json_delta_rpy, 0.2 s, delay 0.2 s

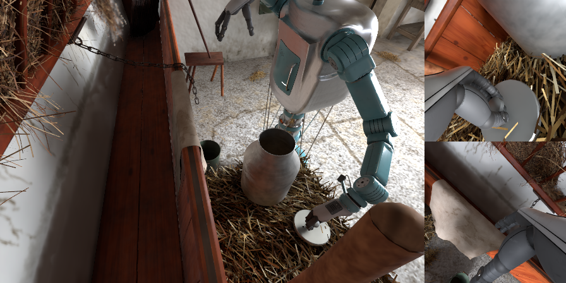R 403 75 1272, 0 0 -100, 100 0 0, 96, tips 15 -12 123, 21 106 124, 4 106 125. L 253 632 814, 17 11 -98, -98 -9 -18, 20, tips 15 -25 124, 21 -60 126, 4 -61 125. Camera 623 804 1588, -9 -64 -77, -98 20 -5

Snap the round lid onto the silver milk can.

{"left": {"grip": 0.17, "middle": {"middle_x": 0.0, "middle_y": 3.6, "middle_z": 0.6}}}
